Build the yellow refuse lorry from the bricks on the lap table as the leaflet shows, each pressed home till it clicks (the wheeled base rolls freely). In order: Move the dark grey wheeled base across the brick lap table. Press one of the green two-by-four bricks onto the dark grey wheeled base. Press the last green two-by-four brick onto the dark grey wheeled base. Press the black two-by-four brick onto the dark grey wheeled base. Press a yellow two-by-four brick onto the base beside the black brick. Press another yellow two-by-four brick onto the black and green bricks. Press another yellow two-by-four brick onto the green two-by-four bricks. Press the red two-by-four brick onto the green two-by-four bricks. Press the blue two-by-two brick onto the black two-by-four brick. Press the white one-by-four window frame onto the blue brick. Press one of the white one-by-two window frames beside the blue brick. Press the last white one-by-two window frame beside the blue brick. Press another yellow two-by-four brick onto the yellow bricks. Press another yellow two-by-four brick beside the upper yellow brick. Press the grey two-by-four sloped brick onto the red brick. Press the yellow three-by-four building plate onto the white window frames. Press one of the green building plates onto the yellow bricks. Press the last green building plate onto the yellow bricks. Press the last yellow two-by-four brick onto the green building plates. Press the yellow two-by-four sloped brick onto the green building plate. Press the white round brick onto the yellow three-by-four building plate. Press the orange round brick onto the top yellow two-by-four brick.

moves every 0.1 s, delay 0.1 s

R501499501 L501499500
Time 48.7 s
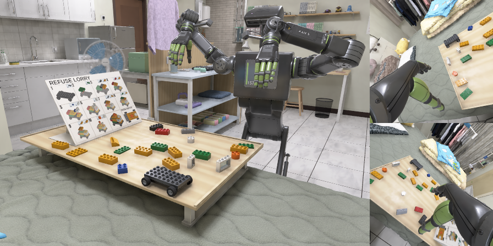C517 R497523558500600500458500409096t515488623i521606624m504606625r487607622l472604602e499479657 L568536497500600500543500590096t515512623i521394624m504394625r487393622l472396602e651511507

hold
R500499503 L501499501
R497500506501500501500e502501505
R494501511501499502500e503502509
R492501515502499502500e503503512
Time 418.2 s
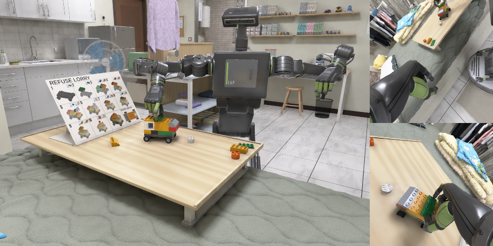C517 R470580530503600504483504402036t516512613i515581611m506545563r490543556l478542551e439534620 L654560550500600500584499554008t515469625i515437625m506456575r490460566l478461559e703544622

R500502499
R501503499
R500504500
R500506500
R500508501
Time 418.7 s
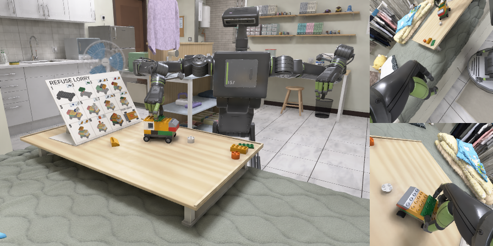C517 R470581530503600503483504402036t516512612i515581611m506545563r490543556l478542551e438534620 L654560551500600500584500554008t515469625i515437625m506456575r490460566l478461559e703544622

R500508501
hold
hold
hold
R500508500
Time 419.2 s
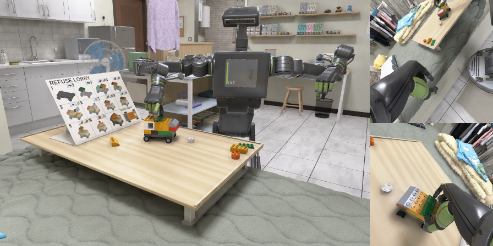C517 R470581530503600503483503402036t516512612i515581611m506545563r490543556l478542551e439534621 L654560551500600500584500554008t515469625i515437625m506456575r490460566l478461559e703544622

Rt500520495i503481496
hold
hold
R499503501t500511499i501490499
R499499501500500500500t500500501i499500500
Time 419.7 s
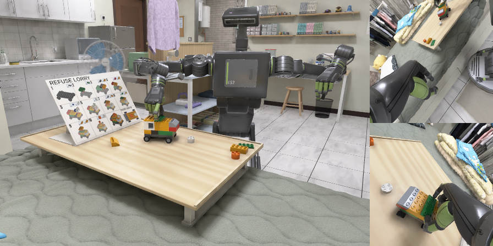C517 R470581530503600503482503402036t516512612i516581611m506545563r490543556l478542551e439534621 L654560551500600500584500554008t515469625i515437625m506456575r490460566l478461559e703544622

R499499500t500497503i500502503
R500499500t500495507i500504507
Rt500492510i500508512m500499503r500499502l500499501
Rt498494509i500503511m500499506r500498504l501498505
Rt500497505i500502507m500498507r500499503l500499503
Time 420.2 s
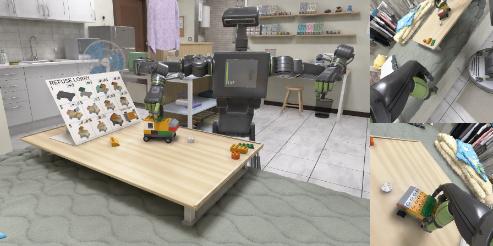C517 R470581530503600503482503402047t516505621i515589622m506544565r490542557l478541552e439534621 L654560551500600500584500554008t515469625i515437625m506456575r490460566l478461559e703544622

R500499499i500500502m500500506r500499506l501498503
R500495499t500501500m500500505l501498503
R500491499t500502498i500498496m500500504r500499505l501499505
R500490500499500501500t500504498i500497499m500500502
R500492500499501502500t500510500i500492501m500500499r500500499l500501500
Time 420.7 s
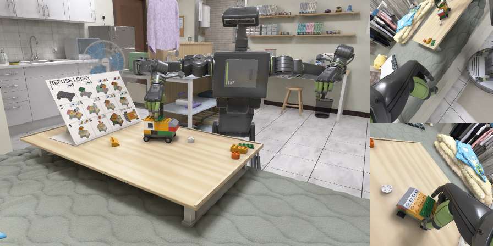C517 R470579530503600503482503402046t515505624i515588625m506543573r490540565l479538558e439534621 L654560550500600500584500554008t515469625i515437625m506456575r490460566l478461559e703544622

R500495500499502502500t500501496i500497493m500501500r500500501l500501500
R500498499499502502500t500500493m500500501r500500501
R500500499m500500501
Rt500503499i500497499
Rt498500499i500501500
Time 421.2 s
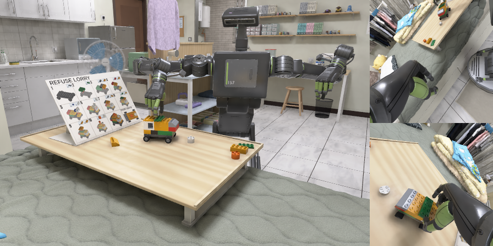C517 R470577530500600501480501402039t515509617i515583617m506544574r490540566l478540559e439534621 L654560550500600500584500554008t515469625i515437625m506456575r490460566l478461559e703544622

Rt500503494i500498495
Rt500502498i500499500
Rt501509498i501492499m500500497r500500498l501500498
Rt500501500i500499500m500500499r501500500l501499500
Rt501506498i501494497m500500499r500500498l501500499
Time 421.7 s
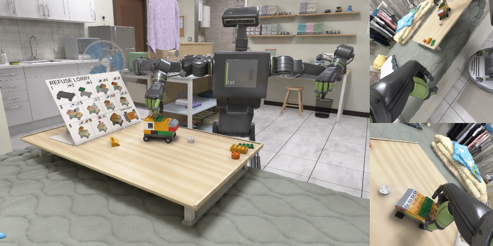C517 R470577530500600501480501402030t515516614i516577615m506544573r490540565l479540558e438534621 L654560550500600500584500554008t515469625i515437625m506456575r490460566l478461559e703544622

Rt501510497i501490496m500500497r500500497l500500498
Rt500497497i500501494m500500502r500500501l500500501
Rt499495500i499506500m500500502r500500502
Rt500494496i499507497m500500503
hold
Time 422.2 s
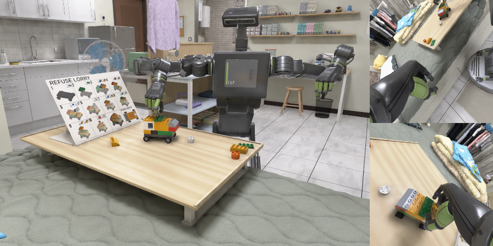C517 R470577530500600501480501402030t515516611i516577611m506544574r490540566l479539559e438534621 L654560550500600500584500554008t515469625i515437625m506456575r490460566l478461559e703544622

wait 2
Rt500503499i500498500
Rt500504500i501496499m500500499r500500499
Rt500502499i500498500m500500499r500500501
Rm500500501r500500501
Rt501502499m500500501
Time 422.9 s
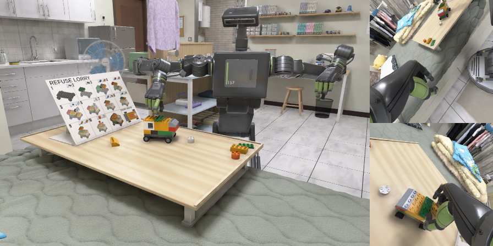C517 R470577530500600501480501402026t516518607i516575607m506544574r490540566l479539559e438534621 L654560550500600500584500554008t515469625i515437625m506456575r490460566l478461559e703544622

R500504499t500504499i500496499m500500499r500500499l500500499
R500507499t501503500i501495500m500500499r500500499l501500500
R500508500i500498500l500500501
R500507500t500503499i500496499m500500499r500500499l500500499
R500506499t500502500i500499500m500500501r500500501l500500501
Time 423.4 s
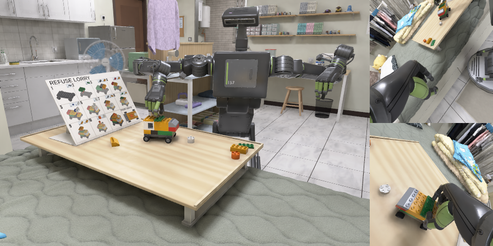C517 R470580530500600501480501402021t517522606i517572607m506544574r490540566l479539560e439534621 L654560550500600500584500554008t515469625i515437625m506456575r490460566l478461559e703544622

R500506499t500503499i501494499m500500499r500500499l500500499
R500506500t500499501i500500501m500500501r500500501l500500501
R500507501t500499501i500501501
R500508502i499503502
R500511502i499503501
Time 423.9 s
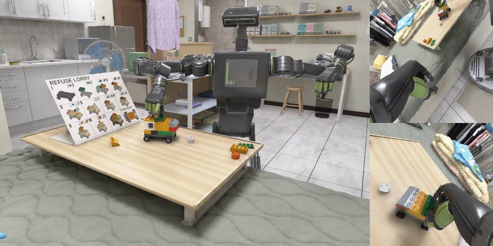C517 R470581530500600500480500402016t517525605i517569607m506543574r490540566l478539560e439534621 L654560551500600500584500554008t515469625i515437625m506456575r490460566l478461559e703544622

R499513501t499496503i499503502
R499514502i499503502
R499513502t499495503
R499514502t499495504i499504503
R499515502t499494504
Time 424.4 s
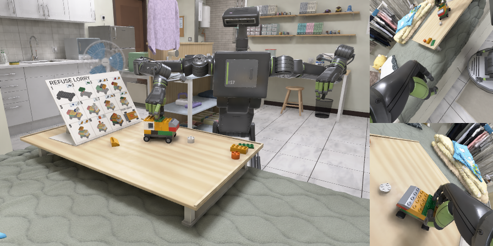C517 R471582530500600499480499402016t517526604i517569606m506544574r490540566l478539560e439534622 L654560551500600500584500554008t515469625i515437625m506456575r490460566l478461559e703544622

R499516502t499493505
R499518502t499493504i499504503
R499519503t499492504
R499519503505500500500t499492505i499505504
R499519503508500499500i499503503
